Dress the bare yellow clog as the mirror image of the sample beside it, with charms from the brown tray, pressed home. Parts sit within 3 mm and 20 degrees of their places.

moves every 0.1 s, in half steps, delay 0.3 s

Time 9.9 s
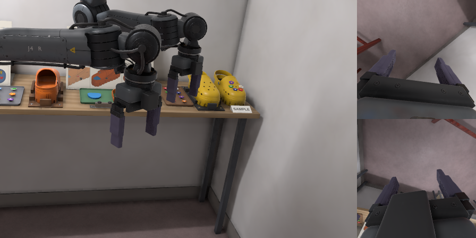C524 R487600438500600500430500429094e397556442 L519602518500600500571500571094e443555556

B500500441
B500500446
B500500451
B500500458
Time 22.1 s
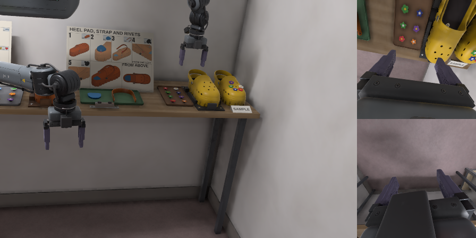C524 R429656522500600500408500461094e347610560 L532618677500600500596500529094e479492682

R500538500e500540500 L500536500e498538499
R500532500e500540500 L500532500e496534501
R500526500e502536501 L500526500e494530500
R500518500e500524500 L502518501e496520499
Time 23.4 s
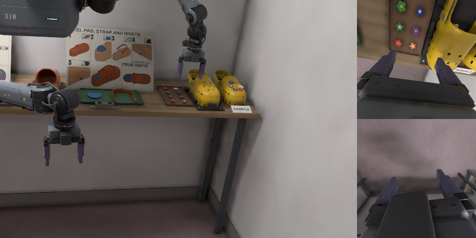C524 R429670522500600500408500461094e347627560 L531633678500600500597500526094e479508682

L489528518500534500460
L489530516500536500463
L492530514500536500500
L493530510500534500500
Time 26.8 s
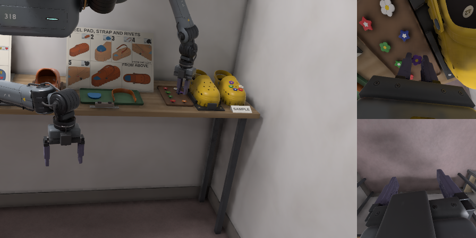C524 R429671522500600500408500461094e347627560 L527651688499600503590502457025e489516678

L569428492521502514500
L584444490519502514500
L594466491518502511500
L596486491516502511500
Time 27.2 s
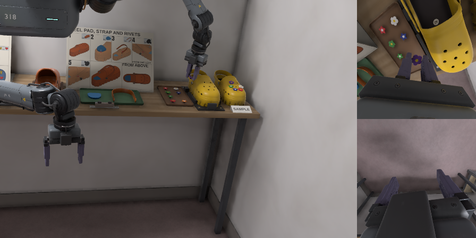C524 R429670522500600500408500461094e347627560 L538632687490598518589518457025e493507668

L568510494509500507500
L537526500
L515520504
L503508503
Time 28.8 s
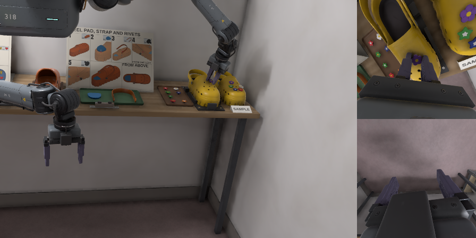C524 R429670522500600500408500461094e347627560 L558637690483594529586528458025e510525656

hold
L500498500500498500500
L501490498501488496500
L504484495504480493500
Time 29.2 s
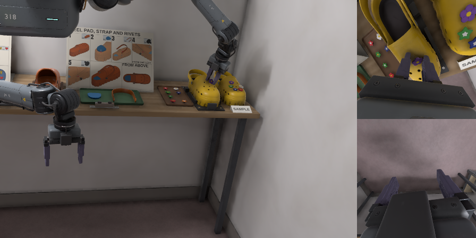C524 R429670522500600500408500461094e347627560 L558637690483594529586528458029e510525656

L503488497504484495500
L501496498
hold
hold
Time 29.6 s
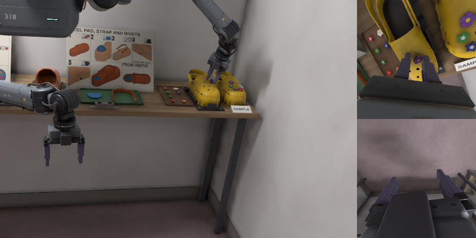C524 R429670522500600500408500461094e347627560 L559635689484594529591526468029e509524657

L501498498507494504500
L501496496514488508500
L504494495516486509500
L502494494515486506500
L499498498509490505500
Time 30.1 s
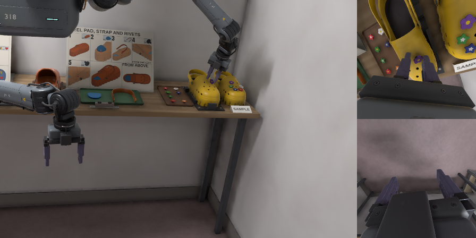C524 R429671522500600500408500461094e347627560 L559635689481593531592529472029e511527654

hold
L500500500
L500500500500500500471
L500500500
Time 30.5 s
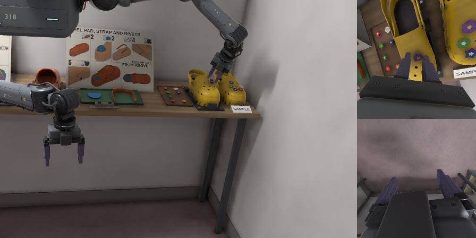C524 R429670522500600500408500461094e347627560 L559634688474589537592534483029e514532651

hold
hold
hold
hold
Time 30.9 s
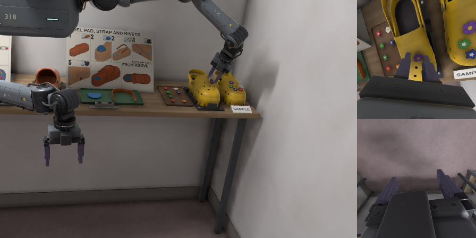C524 R429670522500600500408500461094e347627560 L559634688474589537592535483018e514532651

hold
hold
Le501486488
Le503480480
Le503484482
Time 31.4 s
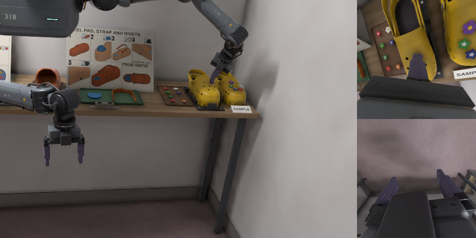C524 R429670522500600500408500461094e347627560 L559634688474589537592535483000e514532651

Le503486482
L500500500e501484480
Le503488480
Le503490482
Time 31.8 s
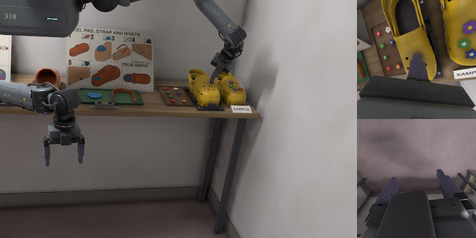C524 R429670522500600500408500461094e347627560 L559634688474589537592535483000e515528646

Le503490482
Le502488478
Le504492476
L503504497507500504500
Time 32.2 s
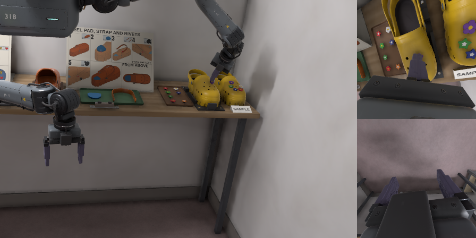C524 R429670522500600500408500461094e347627560 L559634688474589537592535483000e516526642

L505506497512500510500
L502508499515500514500e517558476
L498508499513498514500e514558481
L493508504510498509500e509536482
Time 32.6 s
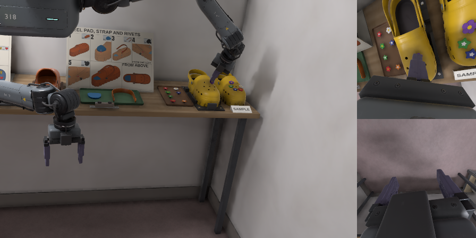C524 R429670522500600500408500461094e347627560 L560634688470586541591539485000e518529636

L493506509507500506500
L494506507503500503500
L494506507505502497500
L496506505510508488500
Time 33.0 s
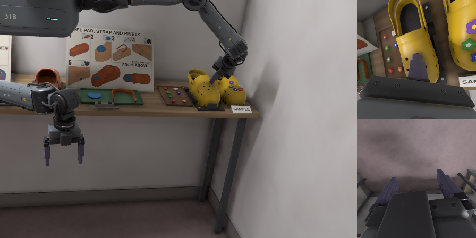C524 R429670522500600500408500461094e347627560 L559636688463580548588547489000e520538632

L497506503512512480500
L499506504509514475500
L499508504505514474500
L497514503499512475500
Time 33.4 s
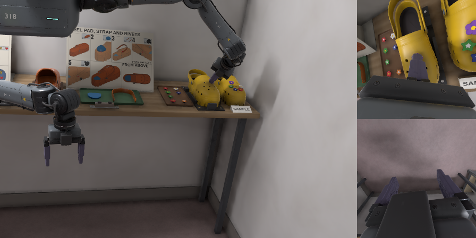C524 R429670522500600500408500461094e347627560 L559636689472579554590541487000e519532634

L491520502495510480500
L488530499
L485538496
L479544492
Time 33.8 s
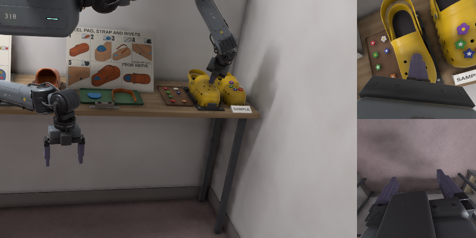C524 R430670522500600500408500461094e347627560 L558636689491581557595525479000e516522636

L477548492496500501500
L474552491
L474556491
L472556490486500504500
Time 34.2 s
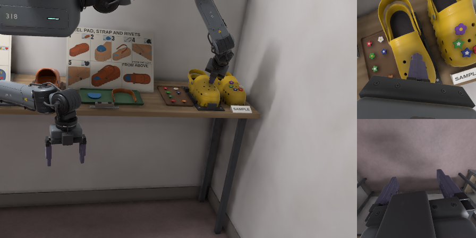C524 R431671523501600500408501461094e347626560 L559637688493580560595523480000e516522636

L472558490482498505500
R487500496 L488506497502500501510
L488506497504500501505
hold
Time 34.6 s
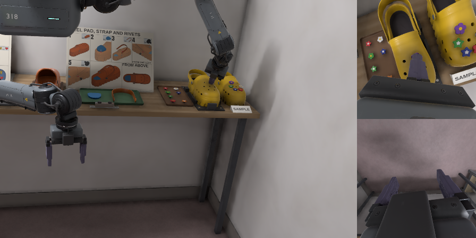C524 R431671523501600500408501461094e347627560 L559637688494580560595523480000e516522636

hold
L498508499
hold
hold
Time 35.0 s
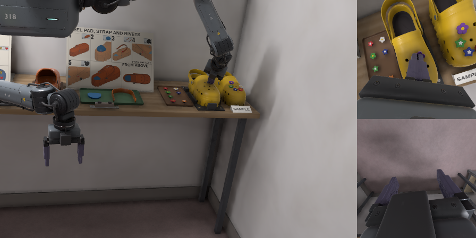C524 R430670522500600500408500461094e347627560 L558637688493578562595523481000e516523636

L498510499489500501500
L496510499481498503500
L494512498476498506500
L493512496476498506500
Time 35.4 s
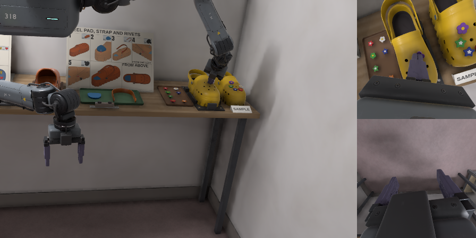C524 R429670522500600500408500461094e347627560 L557637688493580560595523480000e516522636

L492512498473496507500
L494512500469494508500
L496512501469494508500
L496510501471494507500
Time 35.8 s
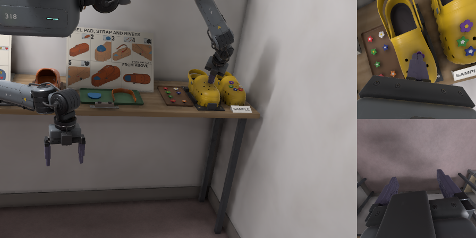C524 R430671522500600500408500461094e347627560 L557637688489587548595523479000e515519639

L496510501481496503500
hold
hold
L497506497
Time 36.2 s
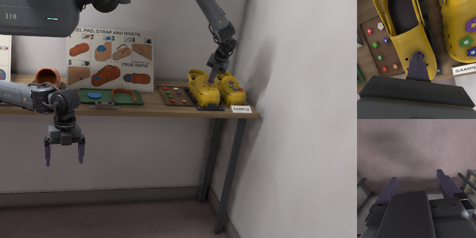C524 R430671522500600500408500461094e347627560 L558636688483595527595523478000e512519645

L500500494
L500494492
L500490494500500500529
L503492497500500500500
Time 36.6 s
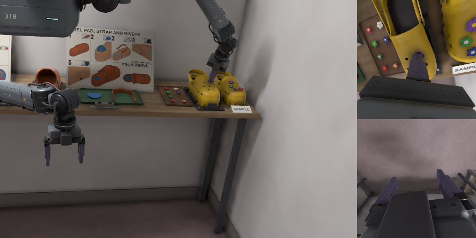C524 R429671522500600500408500461094e347627560 L558636688483595527595523478000e512519645

hold
R500502500
hold
hold
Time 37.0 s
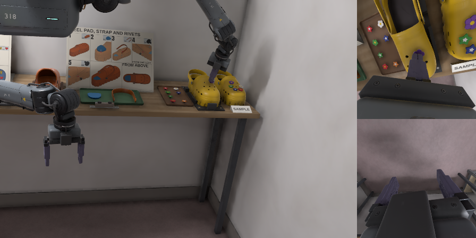C524 R429670522500600500408500461094e347627560 L558635687483595527595523478007e512518645

hold
hold
L500500500500500500471
hold
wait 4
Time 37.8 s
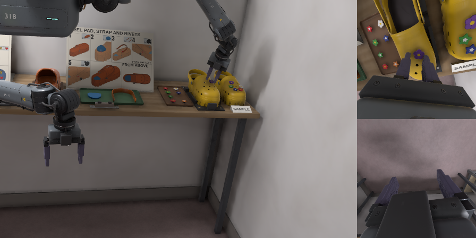C524 R429671522500600500408500461094e347627560 L558635687483595527595523478029e512518645

hold
hold
L502502507504500499500
L506506514513502497500
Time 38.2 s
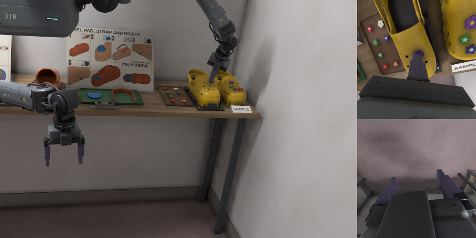C524 R429671522500600500408500461094e347627560 L558635687483595527595523478000e512518645

L506508514522504496500
L500510508529506493500
L496510501531508492500
L490514499531508494500
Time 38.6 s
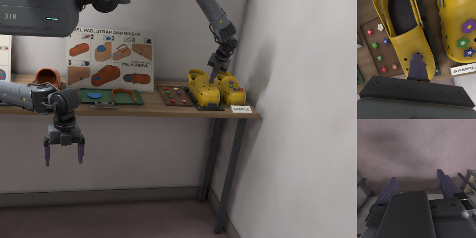C524 R429671522500600500408500461094e347627560 L559636689485592536595523479000e514519642

L485524500522506496500
L480534499
L476540497499500502500
L472546496
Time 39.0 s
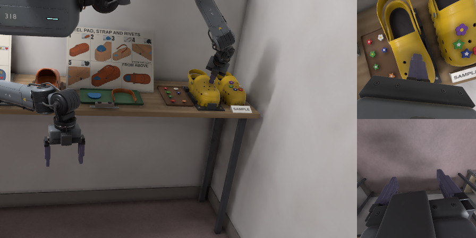C524 R430671522500600500408500461094e347627560 L559636689492583555595523479000e515520638

L468552495
L466556495
L466556495
L466556495
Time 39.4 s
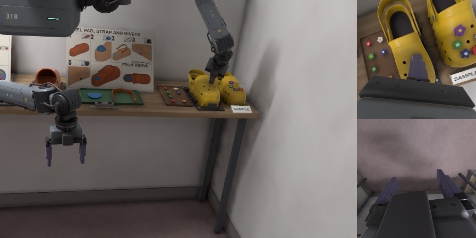C524 R431671522501600500408501461094e347626560 L559637689495580559595522479000e516521637

hold
hold
L467556493
L465558492488498507500
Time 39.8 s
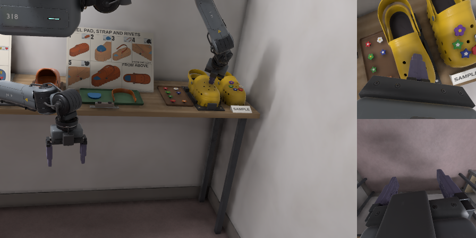C524 R431671523501600500408501461094e347627560 L559637689495580560595522479000e516522637

L465558492485498508500
L465560490483498508500
L465560490481498507500
L465560490479496509500
L468560489478496511500
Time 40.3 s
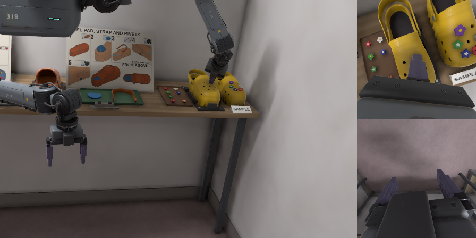C524 R431671523501600500408501461094e347627560 L559637689494580559595522480000e516521637

L468562487476496510500
L470560488477498508500
L471560486477498508500
hold
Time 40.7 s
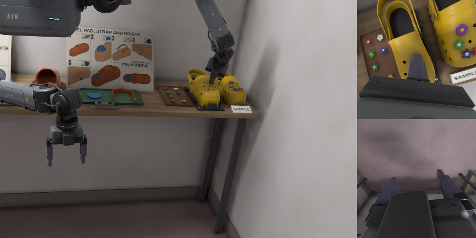C524 R431671523501600500408501461094e347627560 L559637689492584554595522480000e515521638

hold
hold
hold
L471556486491500504500
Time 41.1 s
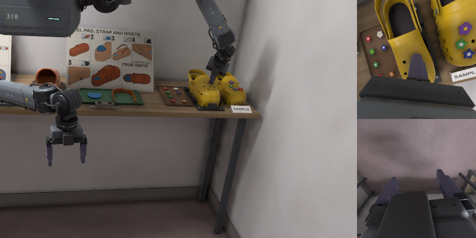C524 R431671523501600500408501461094e347627560 L559637689489587548595523480000e515520639

hold
L471556486
hold
hold
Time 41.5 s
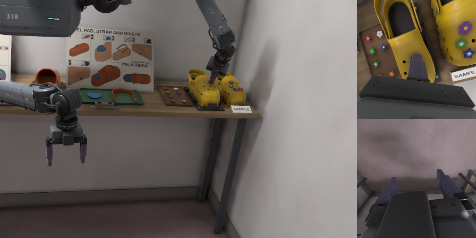C524 R431671523501600500408501461094e347627560 L559637689489588547595523480000e515520639

hold
hold
hold
hold
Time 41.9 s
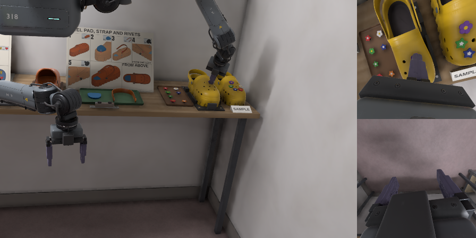C524 R431671523501600500408501461094e347627560 L559638689489588547595523480000e515520639

hold
hold
hold
hold
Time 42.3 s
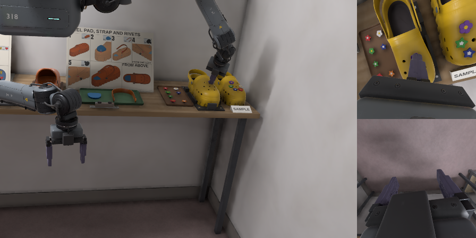C524 R431671523501600500408501461094e347627560 L559638689489588547595523480000e515520639

hold
hold
hold
hold
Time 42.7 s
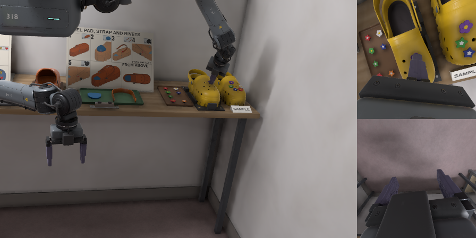C524 R431671523501600500408501461094e347627560 L559638689489588547595523479000e515520640

hold
hold
hold
hold
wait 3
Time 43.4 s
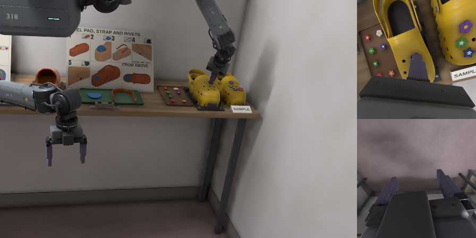C524 R431671523501600500408501461094e347627560 L559638688489588547595523479000e515520640

hold
L471554492486498504500
L470552496479496507500
L475544501477496508500
L478532504479496509500
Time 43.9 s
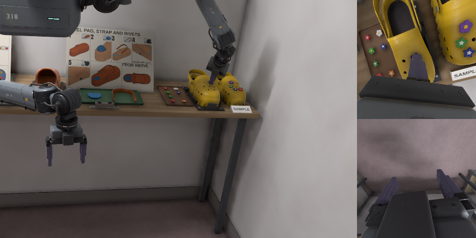C524 R431671523501600500408501461094e347627560 L559638688489588546595522480000e515521640

L485520508482496505500
L490510512486498504500
L491508510
hold
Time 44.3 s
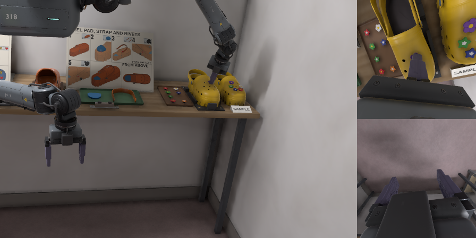C524 R430671522500600500408500461094e347627560 L559638689484594531595523479000e513520644

L494508507
hold
L494506507
L498494501
L499480498500498500531
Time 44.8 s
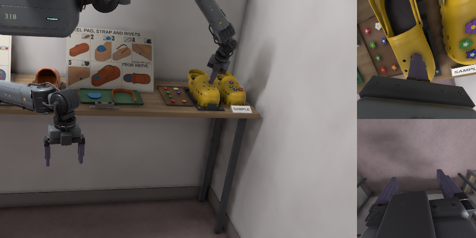C524 R429670522500600500408500461094e347627560 L559638689483595528595523478000e513521645

L484464504498494499500
L464456517495488496500
L443470534492480492500e466446526
L427490546489472489500
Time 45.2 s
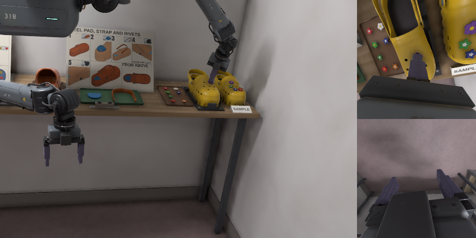C524 R429671522500600500408500461094e347627560 L557633690483595527595523481000e512516645

L422504549487468486500
L424514549487468486500
L428524549487468486500
L431534547487468486500
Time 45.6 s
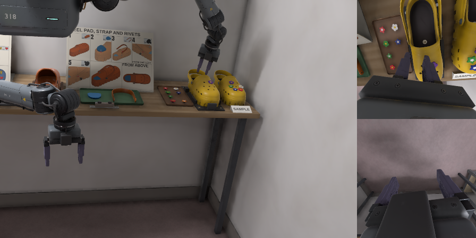C524 R429671522500600500408500461094e347627560 L544629697486597519599515495031e506508650

L436546543487468486500
L441556540487468488500
L451574534490476491500
L463584527495486495500
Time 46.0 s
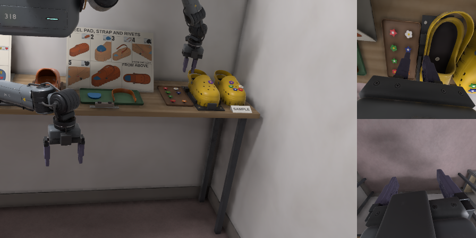C524 R429671522500600500408500461094e347627560 L527637709495600505597504522031e495508667

L479572515
L492552506501500498500
L499528502
hold
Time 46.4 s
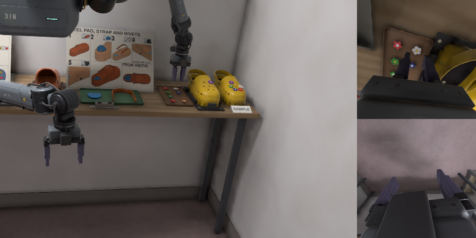C524 R429671522500600500408500461094e347627560 L519652714499600500594501534031e492517676

hold
hold
L500514500e487510517
L502526501500502500500e472520534
L502524501e472522532
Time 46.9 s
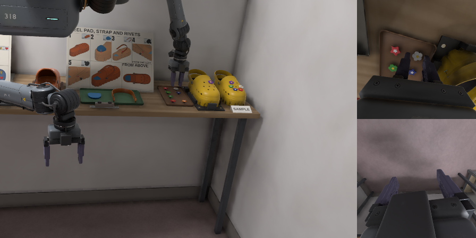C524 R429671522500600500408500461094e347627560 L518657715500600500594500534031e493523678

L500516500e480516521
Le491508510
hold
hold
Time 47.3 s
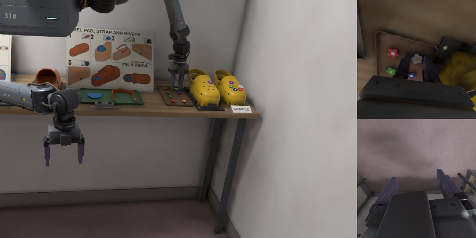C524 R429671522500600500408500461094e347627560 L518661715500600500594500533031e488527684

L500502500500500500497
L500500500500500500496
L500500500
hold
hold
